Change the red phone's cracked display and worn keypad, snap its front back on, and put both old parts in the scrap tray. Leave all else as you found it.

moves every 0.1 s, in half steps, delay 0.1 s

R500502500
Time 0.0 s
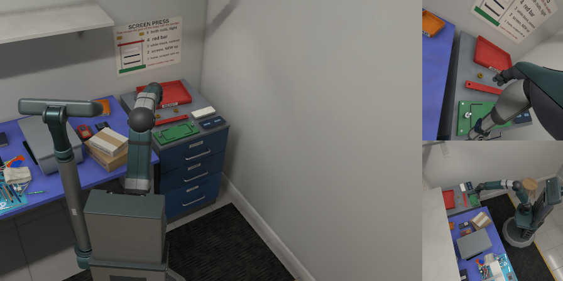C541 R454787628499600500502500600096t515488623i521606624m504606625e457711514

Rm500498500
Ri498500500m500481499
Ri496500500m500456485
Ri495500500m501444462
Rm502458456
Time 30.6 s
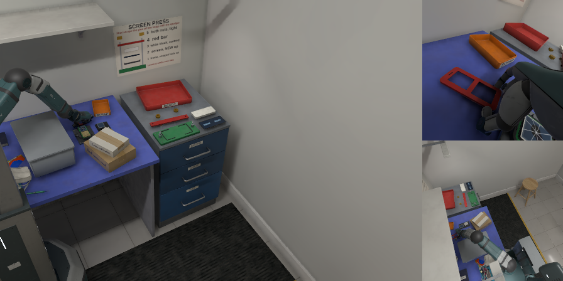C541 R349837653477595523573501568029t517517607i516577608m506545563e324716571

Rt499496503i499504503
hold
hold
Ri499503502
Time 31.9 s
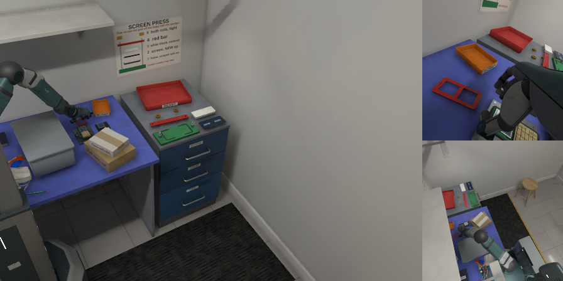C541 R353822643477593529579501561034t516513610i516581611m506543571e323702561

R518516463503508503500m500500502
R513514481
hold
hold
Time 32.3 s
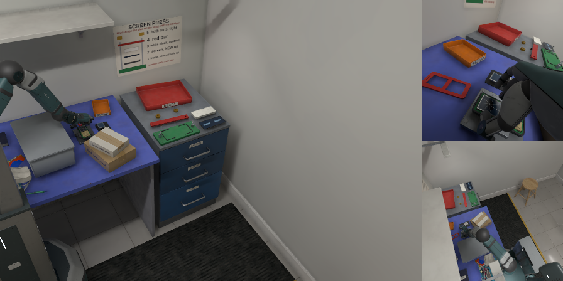C541 R355824635477591534584501555034t515513610i515581611m506543574e325701559

R506500495501500502500
hold
hold
R507508497t501505497i501495497
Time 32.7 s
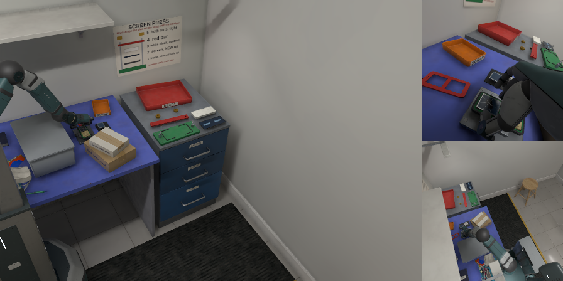C541 R355824634477591534584501555034t515513610i515581611m506543574e325701559

R507516497
R507522497
R507522497t500501500i500501500
R506522495t501505499i501496499m500500498
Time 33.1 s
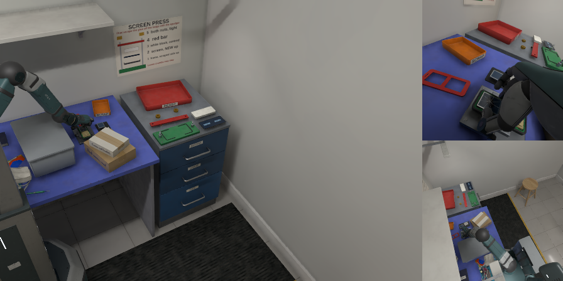C541 R355827635477591534584501555028t516517607i516576608m506543574e326702560

R506520495t500501499i500498499m500501500
Rt501503499i501495499m500500499
Rt500499500i500501500m500500501
R506502495
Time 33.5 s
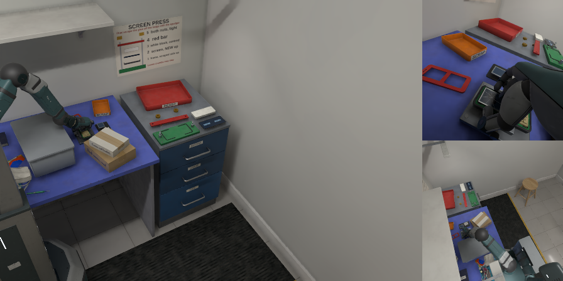C541 R355830635477591534584501555024t516520606i517573607m506544573e326705562

hold
hold
hold
Rt501504500i500495500
hold
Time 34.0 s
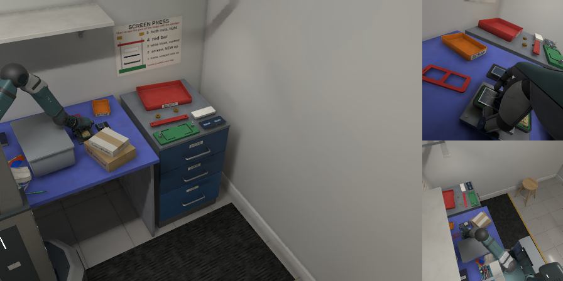C541 R355830635477591534584501555025t516519607i517575607m506544574e327705562

Rt501504500
Ri500495500
hold
Rt500503500i500495500
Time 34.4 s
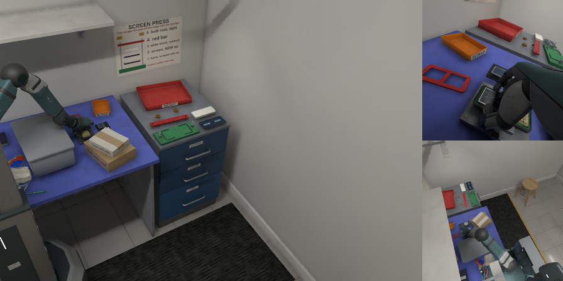C541 R355830635477591534584501555018t517523607i517569608m506544574e327705562

R505500496t499500499i500499499
Rt500502499i501497499m500500498
Rt500505498i501494497m500500497
Rm500500497
R507494497t500506498i501492497m500500497
R509480500500498500500t500505499i501493498m500500497
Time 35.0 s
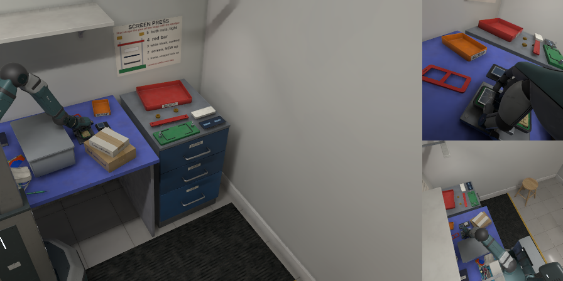C541 R355830635477591534584501555018t517524606i517569608m506544571e326705562

R512470516500494496500t501503499i501495499m500500497
R519466540499490494500t501502499i501496499m500500497
R525474568498484490500t500502499m500500497
R530484589498480486500
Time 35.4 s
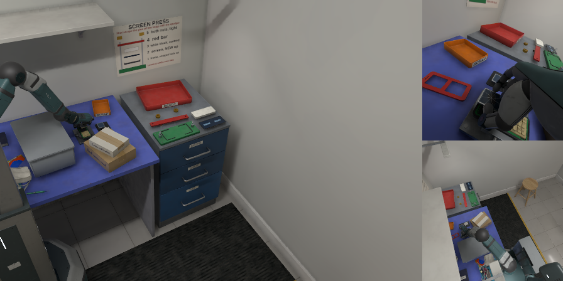C541 R356825639478592532582499557018t517524607i517568608m506544568e325703561

R533494599499478483500
R534500601498476481500t500503498i501495498
R534500601498476481500t500504498m500501499
R534500601498478481500i501494497m500501498
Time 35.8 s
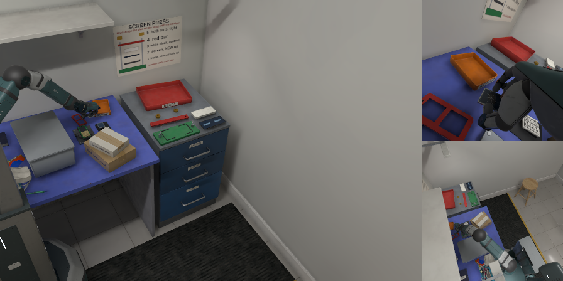C541 R362823659485595527572492569018t517524607i518568608m506544566e326712567

R533506599499480483500t500505498
R530518594499480483500t500506498i501493497m500500498
R525532572500484487500i501492497
R518546543500490491500
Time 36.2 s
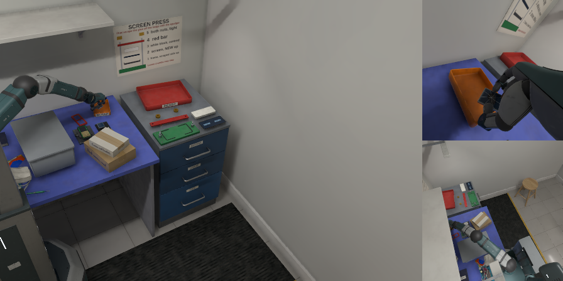C541 R368824680493597522559486580018t517524607i518568608m506545564e328730575

R512548516
R508540503t500505498i500493498
R505524497t500503498i500495498
Rt500502499i500496499m500500501
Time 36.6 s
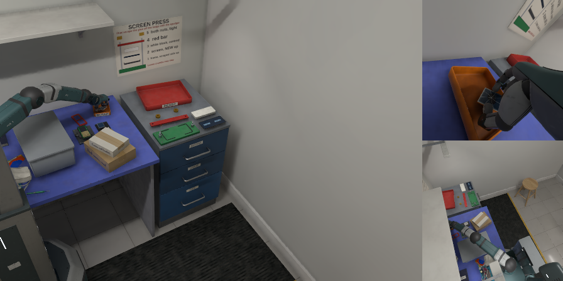C541 R370833687496598521555484582018t517524607i518568608m506545563e329744578

R505502496502500499500i501496498m500500502
hold
Rm500500502
Rt500501499i500498499m500500501
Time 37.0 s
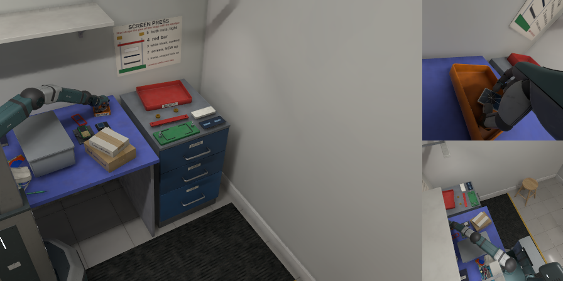C541 R370834687497597522555483582018t518524607i517568608m506545565e329744578

Rt500501500i500500501m500500499
Rt500498500i500502500
Rt499495501i499504500
Rt499496500i499505500m500500501
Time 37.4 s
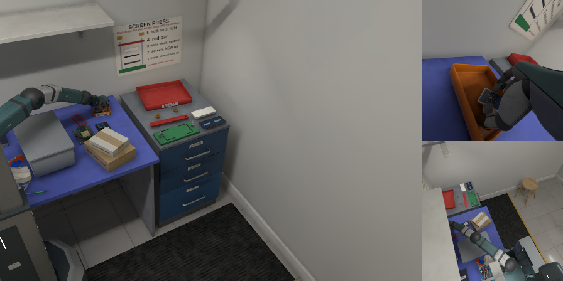C541 R370834687497597522555483582018t518524607i517569608m506545564e329744578

Rt499498500i499503500m500499505
Rt500501499m500500506
Rt500501499i500500499m500500506
R506494493m500500505
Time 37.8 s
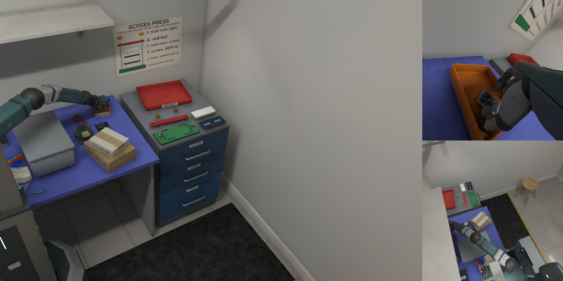C541 R370834687497597522555483582024t517520607i516573608m506544568e329744578

R507480490501500502500m500499504
R511466475501506506500
R514464449501514513500
R519472423501522517500
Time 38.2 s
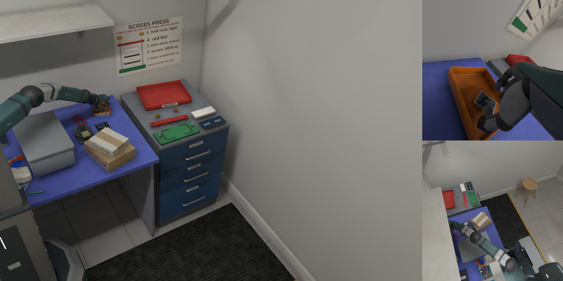C541 R370830685496597522557484581023t517521606i517573607m506543574e329739577

R522486404503528521500
R522496400502530523500
R521502398502530523500
R521504407503528521500
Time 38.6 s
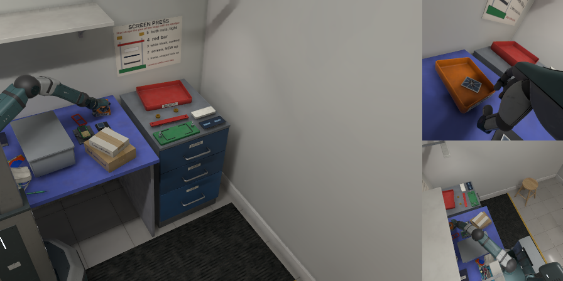C541 R373826668487596526572491569022t517521606i517573607m506543574e331723571

R519506418502526519500
R517510437500518515500
R514516458500512509500
R510514478
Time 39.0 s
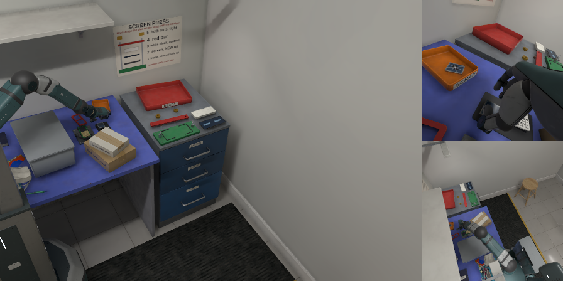C541 R375827652480593531584500554022t517521606i517573607m506543574e333714565

hold
hold
R506502495
hold
R506508495t499498500i500502500
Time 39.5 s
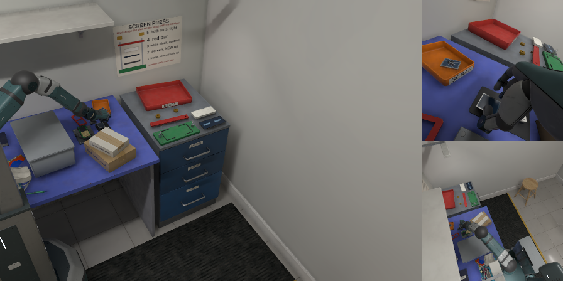C541 R375829650480593532585501552022t517521606i517573607m506543574e333715565

R506520495
R506528495
R507528497
R506522495
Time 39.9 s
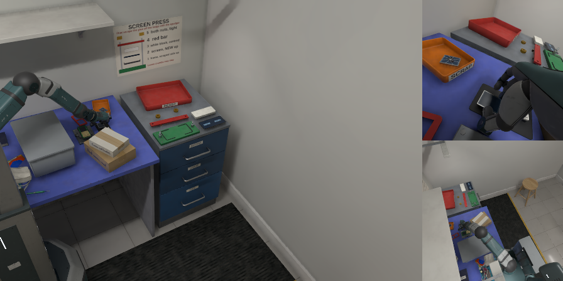C541 R375832650480593531585501552025t516519606i517575607m506543574e334717566

hold
hold
hold
Rt501505500i501495500
hold
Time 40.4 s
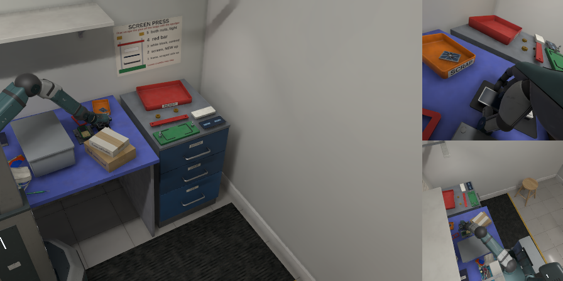C541 R375835650480593532585501552025t516519606i517575607m506543574e335719567

Ri500495500
Ri500495500
Ri500495500
Rt500499500i500500501
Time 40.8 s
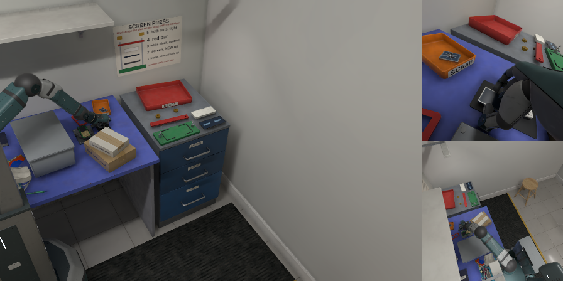C541 R375835650480593532585501552018t517524606i517569607m506543574e335719567

R505502496501500502500t499501499i500499499
Rt500504498i501497498m500500497
Rt500505498i501494497
Rm500500497
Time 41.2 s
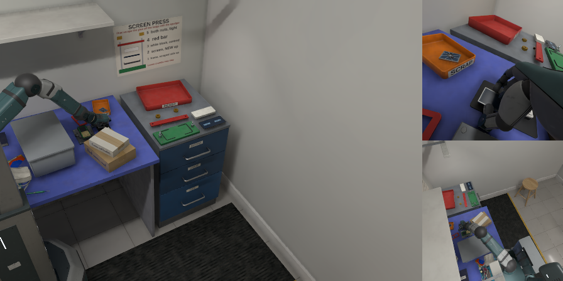C541 R375835650480593532586501552018t517524606i517569608m506543572e335719567

R506492495t500506499i501492498m500500497
R505478496t500506498m500500497
R493462485m500500497
R474450472503498501500m500500497
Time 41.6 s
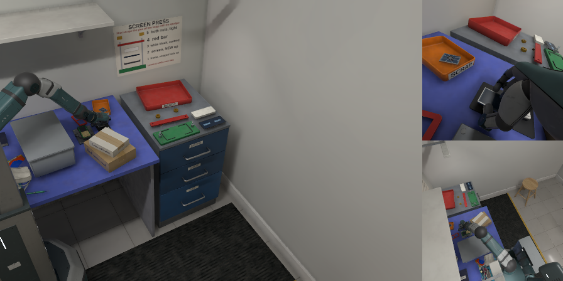C541 R375832650480593532586501552017t517524607i517568608m506543569e334717566

R452456454
R432474439503496503500m500500497
R429498438503496503500
R440514446
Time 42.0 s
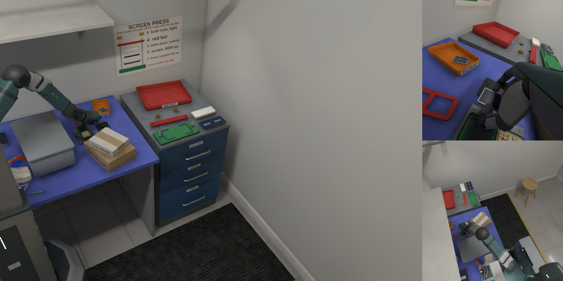C541 R363824640479592533585500553017t517524607i517568608m506543565e329705561

R461522463501496502500m500501498
R483524482
R497518493
hold
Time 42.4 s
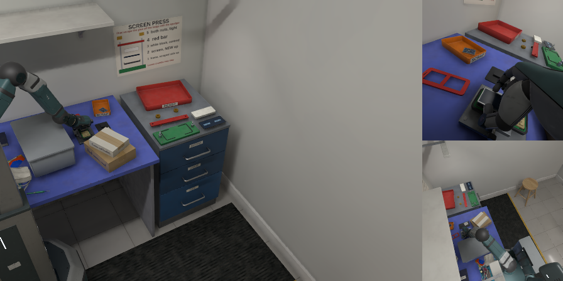C541 R355828635478591534584500555018t517524607i517568608m506544563e326703560

hold
hold
R509504496
R509508496
R509510496
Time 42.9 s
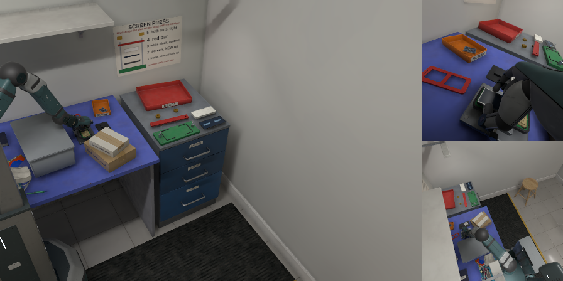C541 R355829635477591534584501555018t517524607i517568608m506544563e326704561

hold
R506504495
hold
hold
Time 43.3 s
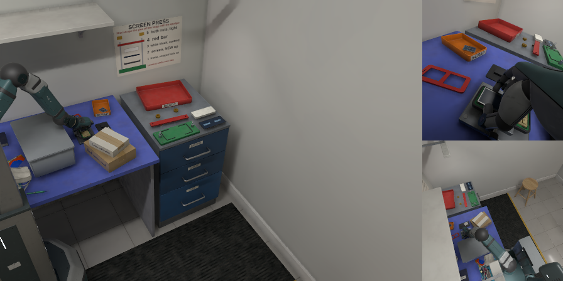C541 R355830635477591534584501555018t517524607i517568608m506544563e327705562

hold
Rt500503499i501496499
Rt500499500i500499500
Rt500498500i500502500
Rt499495500i499505500
Rt499494500i499509500m500499503
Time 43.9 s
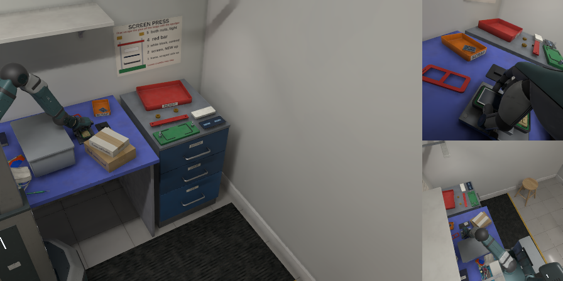C541 R355830635477591534584501555019t517522607i517569608m506544563e327705562

Rt499496500i499506500m500500506
Ri500504499m500500506
Ri500501499m500500506
R508494494m500500506
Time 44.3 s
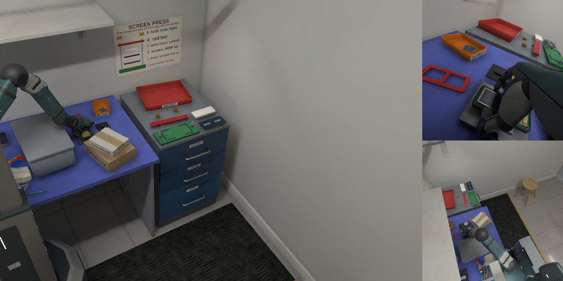C541 R355830635477591534584501555028t516518607i516576608m506544569e327705562

R508478494
R517474479497500499500
R532482454496500495500
R538498445493500494500
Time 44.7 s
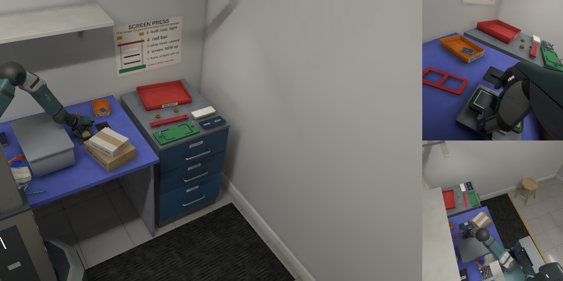C541 R357826632478592532584501554028t516518607i516576607m506544574e326702559

R534514454494500496500
R524522471497500497500
R515522484
R509516491
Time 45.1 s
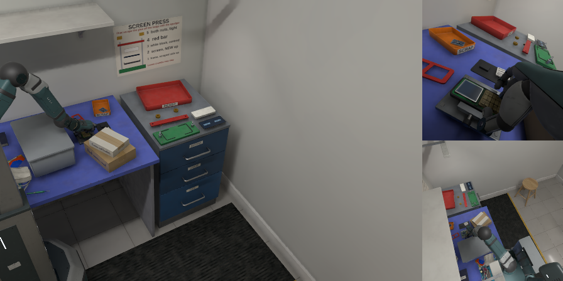C541 R362829625481594529584500554028t516518607i516576607m506544574e329701557

hold
hold
hold
Rt501505499i500495500
R506502495
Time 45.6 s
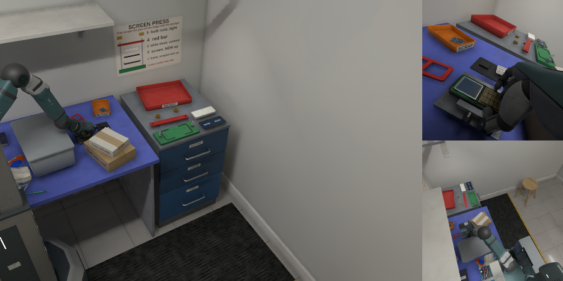C541 R362830624481594529584500554028t516518607i516576607m506544574e330702558

R506502493t501505500
Ri500495500
Ri501495500
Rt500498500i501495500
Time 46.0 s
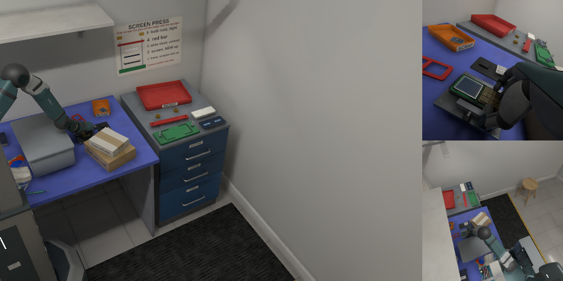C541 R362830624482594529584500554019t517523607i517570608m506544574e330702557

Rt499499499i500498499
Rt500502499i501496499m500500498
Rt500505498i501494497m500500497
Rm500500497
Rt500506498i501492497m500500497
Rm500500497
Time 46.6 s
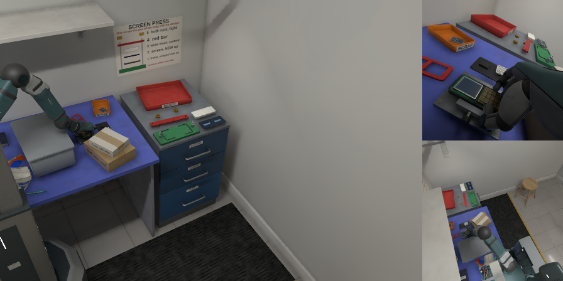C541 R362830624481594529584500554019t517523606i517570608m506544571e330702557

R505494497m500500497
R507478501500498500500m500500497
R508466523501494497500
R508466551499486494500m500500497
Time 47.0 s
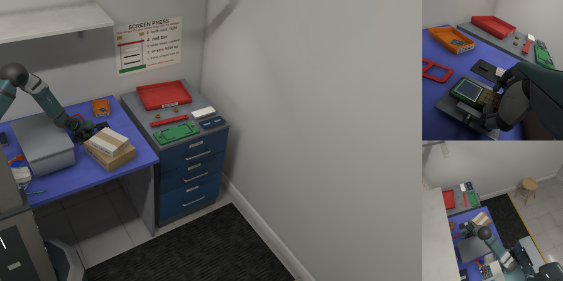C541 R362827625482594529584499555019t517523606i517570608m506544567e329701557

R508476580498480490500
R510486601498474486500m500500497
R509496610498474486500
R508500613500474485500
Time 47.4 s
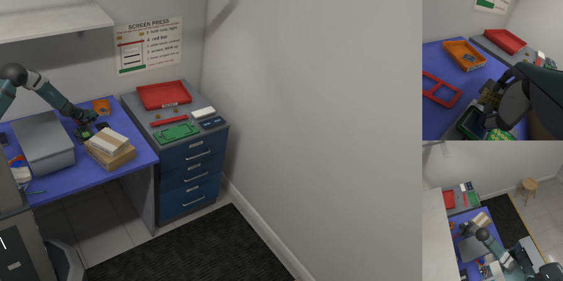C541 R363823643486596524574494567019t517523607i517570608m506544564e327703560

R508500613499474483500m500501499
R506500614499474483500
R507500616501476482500
R507502616501476482500
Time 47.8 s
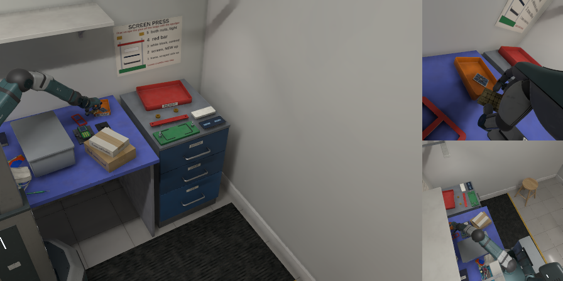C541 R364822667493598520560488579019t517523607i517570608m506545563e326715569

R509504610501478484500
R508510602501480484500
R506524585502482486500
R505542559502488490500
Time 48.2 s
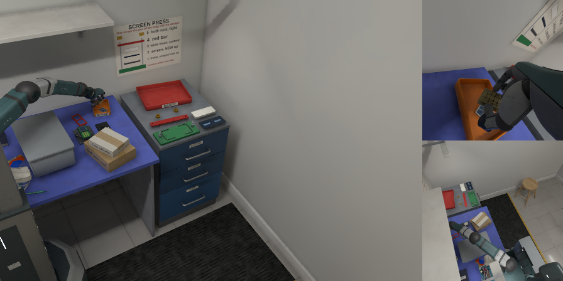C541 R365824690501598519545483588019t517523607i517570608m506545563e326736578

R505552531502494495500
R505546511
R504530500
R504514494
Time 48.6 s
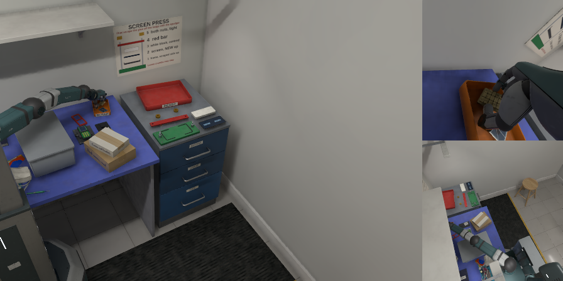C541 R366833697503598519541481589019t517523607i517570608m506545563e325759580

hold
hold
hold
hold
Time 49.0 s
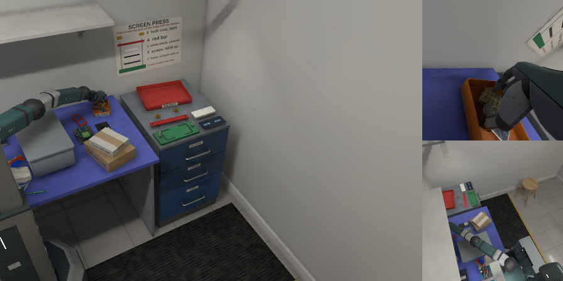C541 R366834697504598519541481589019t517523607i517570608m506545563e325761580

hold
hold
R501500493
hold
hold
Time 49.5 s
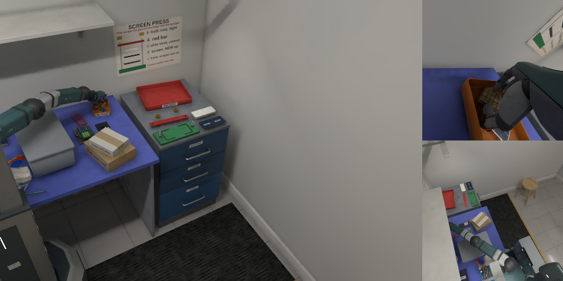C541 R365834697503598519541481589019t517523607i517570608m506545563e325760580

hold
Rt500503499i501495499
Rt500501500i500499500
Rt500498500i500502500
Rt499496500i499504500
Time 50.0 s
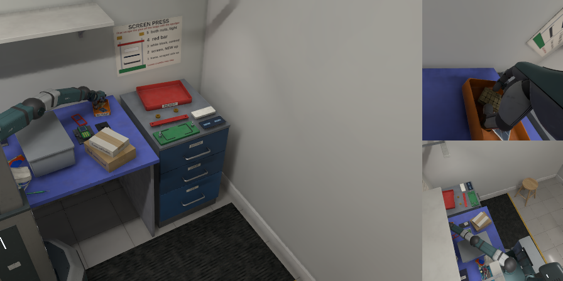C541 R365834697504598519541481589019t517523607i517570608m506545563e325760580

hold
Rt500499500i500503500m500499505
R506496493m500499506
R507482490m500500506
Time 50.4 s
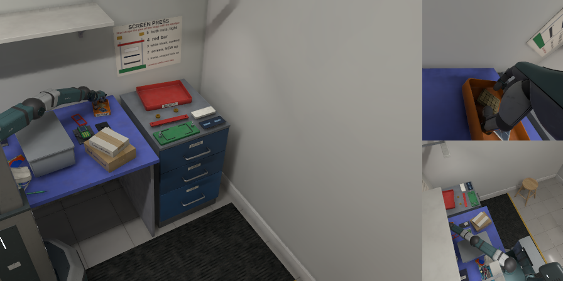C541 R365834697504598519541481589025t516519607i516573608m506545564e325760580

R511470482499502503500m500500506
R518466458498506505500m500500505
R528470432497510508500m500499504
R538480410495514509500
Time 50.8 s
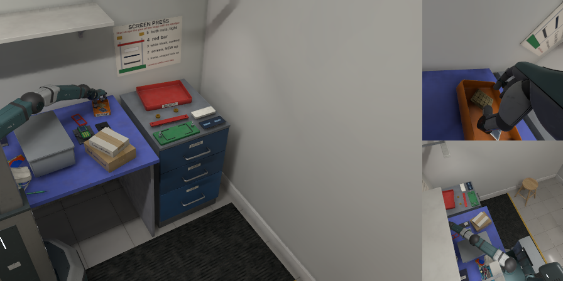C541 R367829693503598519543482588024t517520607i517574608m506544572e326749580

R545492398494518511500m500500501
R546500395494520511500
R548500394494520511500
R548502394494520511500
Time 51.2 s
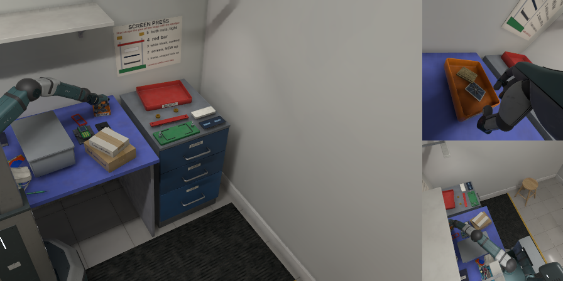C541 R374826674498599516555487583024t517520607i517574608m506543574e330728573

R548502394494522511500
R548502394495522513500
R544502400494522511500
R540506415495518509500
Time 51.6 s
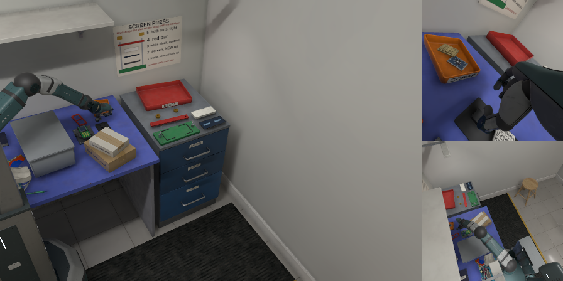C541 R381826653493599514568495573024t517520607i517574608m506544574e334717566

R533510434497514508500
R524514456498508505500
R515514475499504503500
hold
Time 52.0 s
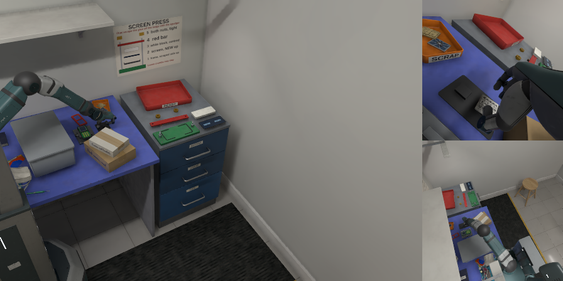C541 R386827640489599513575500566024t517520607i517574608m506544574e337713561

R507504492
hold
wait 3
R507502497
hold
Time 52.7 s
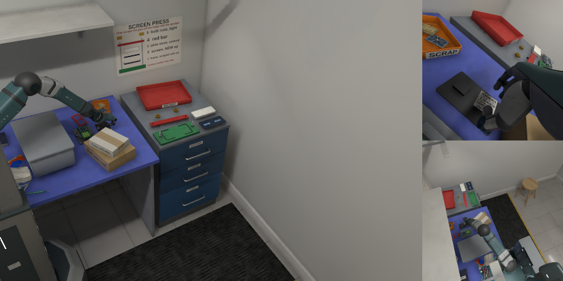C541 R387829639489599513576500565024t517520607i517574608m506544574e338713561

hold
hold
R505514496t499498500i499502499
R504526494
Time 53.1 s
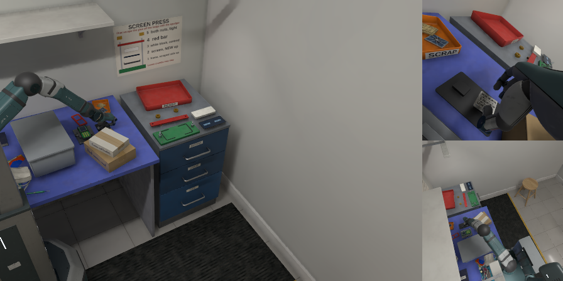C541 R387829639489599513576500565024t517520607i517574608m506544574e338713561

R504532494
R506526495t500499500
R506516495
hold
